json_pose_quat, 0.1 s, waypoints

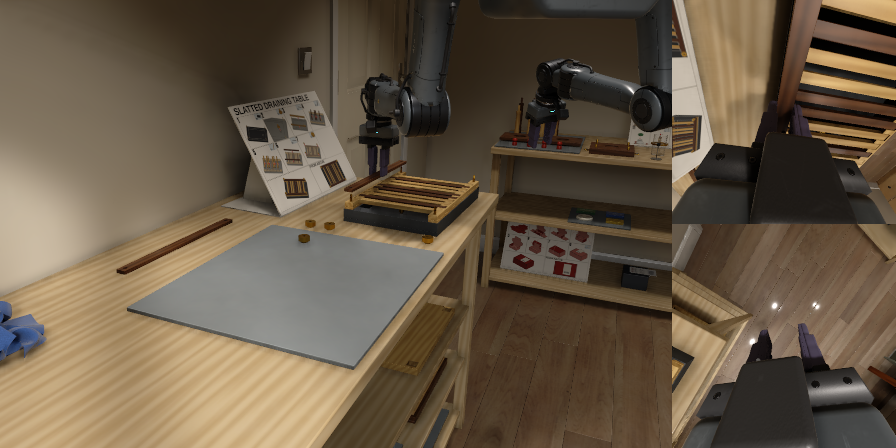R 408 -378 144, 29 -20 -94, -11 -98 18, 40. L 463 123 91, 0 -1 -100, -80 -61 1, 21. Base. Camera -882 873 469, 86 -40 -32, -42 -91 0
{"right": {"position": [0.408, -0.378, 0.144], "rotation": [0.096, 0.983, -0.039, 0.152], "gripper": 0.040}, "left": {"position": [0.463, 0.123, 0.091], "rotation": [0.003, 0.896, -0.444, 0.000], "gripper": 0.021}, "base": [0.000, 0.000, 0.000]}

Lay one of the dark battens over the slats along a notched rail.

{"right": {"position": [0.408, -0.377, 0.143]}, "left": {"position": [0.463, 0.123, 0.090], "rotation": [0.003, 0.898, -0.440, 0.004], "gripper": 0.000}}
